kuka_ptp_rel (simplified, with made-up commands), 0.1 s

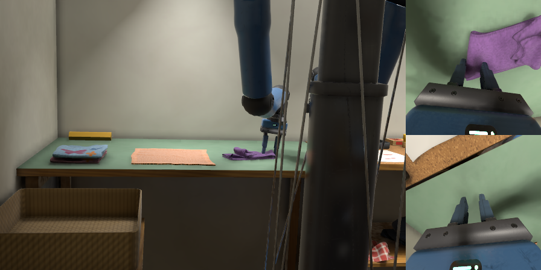R joints -10 19 91 0 -110 -73, 537 -136 871, 0 0 -100, -99 12 0, 28. L joints -24 17 81 -6 -100 19, 500 53 797, 0 11 -99, 8 99 11, 35. Torso joints 684. Base. Camera -1168 392 1102, 99 -5 -15, -4 -100 3

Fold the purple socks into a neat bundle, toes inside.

L: PTP_REL {A1 0.29, A2 -0.23, A3 0.32, A4 0.00, A5 0.15, A6 -0.16}
L: GRIP(14.3)
